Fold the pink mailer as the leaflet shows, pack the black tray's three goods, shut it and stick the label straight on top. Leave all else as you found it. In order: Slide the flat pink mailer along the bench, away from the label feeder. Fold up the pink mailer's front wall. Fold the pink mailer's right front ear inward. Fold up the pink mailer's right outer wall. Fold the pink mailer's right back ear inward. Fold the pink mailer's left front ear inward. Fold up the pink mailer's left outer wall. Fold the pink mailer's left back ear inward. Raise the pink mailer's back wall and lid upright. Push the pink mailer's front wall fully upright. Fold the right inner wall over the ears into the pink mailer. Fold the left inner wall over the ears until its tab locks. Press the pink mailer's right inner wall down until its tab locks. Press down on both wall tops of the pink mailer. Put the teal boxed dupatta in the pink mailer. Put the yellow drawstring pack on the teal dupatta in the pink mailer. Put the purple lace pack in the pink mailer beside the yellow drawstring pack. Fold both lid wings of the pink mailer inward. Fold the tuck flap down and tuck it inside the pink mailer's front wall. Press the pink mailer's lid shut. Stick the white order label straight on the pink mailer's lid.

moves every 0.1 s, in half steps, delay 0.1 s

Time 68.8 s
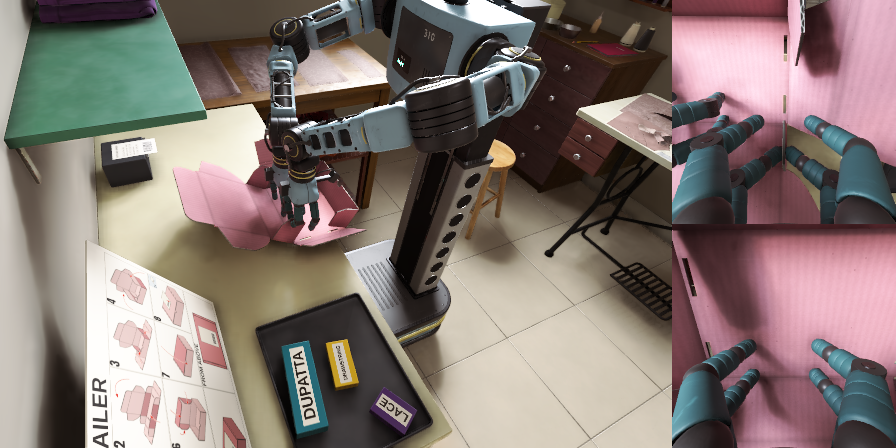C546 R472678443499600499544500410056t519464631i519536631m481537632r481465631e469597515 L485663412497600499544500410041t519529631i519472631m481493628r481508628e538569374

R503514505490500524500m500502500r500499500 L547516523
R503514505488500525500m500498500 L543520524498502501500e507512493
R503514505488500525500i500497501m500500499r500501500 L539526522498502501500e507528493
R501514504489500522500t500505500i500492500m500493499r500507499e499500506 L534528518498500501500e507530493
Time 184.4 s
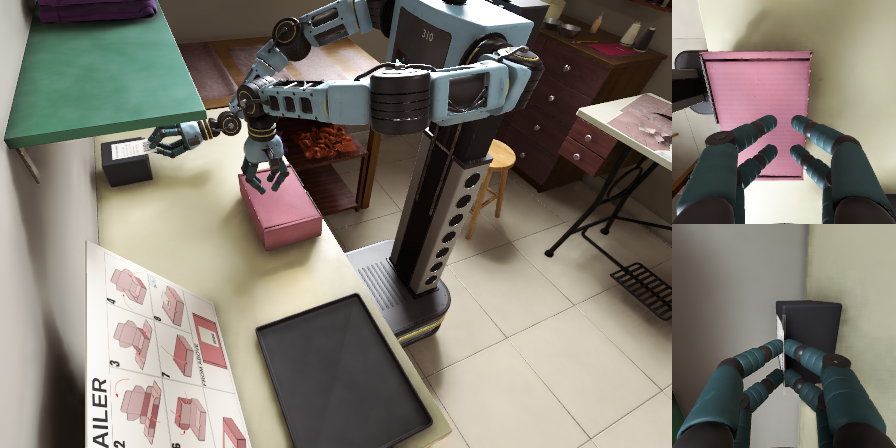C546 R374663480410514458513599506000t519494630i519505630m481505630r481494630e469603536 L463648426500600500409500458014t519515631i519485631m481485631r481515631e526571388

R519404496
R551408489
R586434480502500499500
R613466474
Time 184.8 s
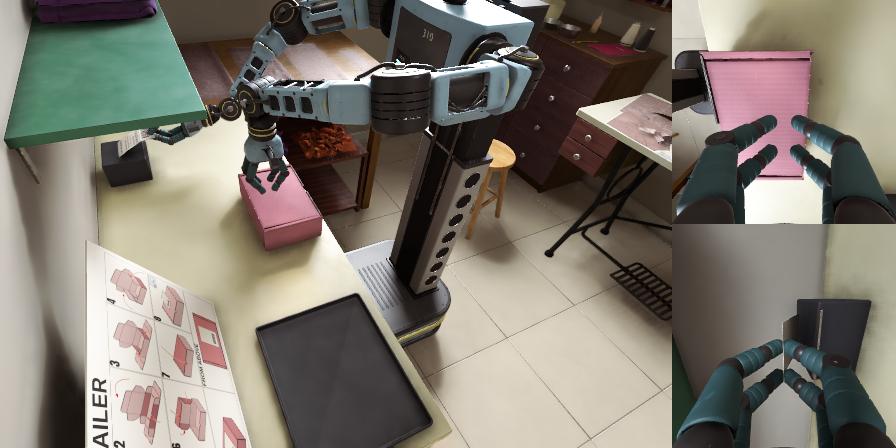C546 R377650479410514459513599506000t519494630i519505630m481505630r481494630e467592545 L463648426500600500409500458014t519515631i519485631m481485631r481515631e526571388

R625484470502498499500e505482533
R631494471501498497500e504490519
R632498470501498497500
R632500470502500496500
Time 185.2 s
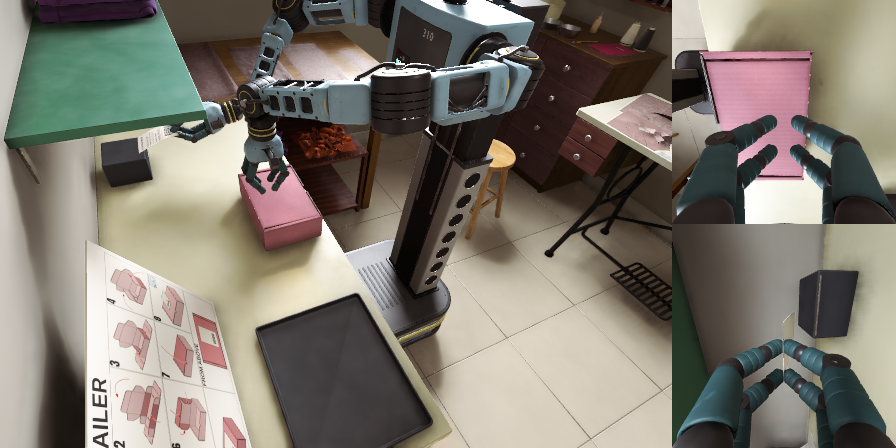C546 R397646475410516458514599507000t519494630i519505630m481505630r481494630e468588552 L463648426500600500409500458014t519515631i519485631m481485631r481515631e526571388

R632500470
R632498470502498496500
R632498470
R631498468501498497500e497522471
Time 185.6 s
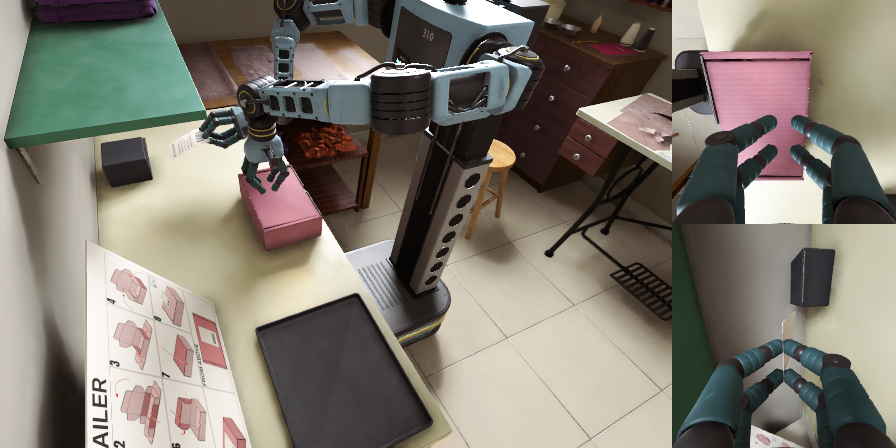C546 R419646470411518459517598508000t519494630i519505630m481505630r481494630e469589554 L463648426500600500409500458014t519515631i519485631m481485631r481515631e526571388

R631500468501500497500e494528460
R632500470502500496500e496532452
R632500470
R632498470502500496500
